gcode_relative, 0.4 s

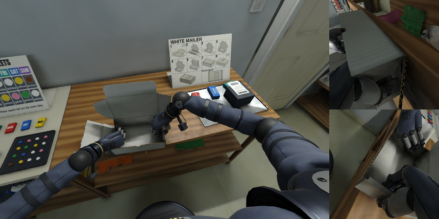R 464 -95 37, 0 -13 -99, 9 99 -13, 4, tips 16 37 123, 21 56 123, 5 56 123, -12 58 120, -27 56 109. L 522 121 37, 90 0 -44, 7 99 14, 0, tips 17 -38 125, 21 -52 126, 4 -52 123, -12 -47 121, -28 -51 109. Base. Head -14 50. Camera 121 -20 636, 62 -16 -77, -24 -97 0

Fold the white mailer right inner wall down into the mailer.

T1 G91 G1 X0.6 Y-0.8 Z2.6 A0.0 B0.0 C0.0 S5.5
T1 M100 (thumb) -3.0 -27.3 12.2
T1 M100 (index) 0.8 11.8 4.5
T1 M100 (middle) -0.1 6.0 1.9
T1 M100 (little) 0.1 1.0 0.0
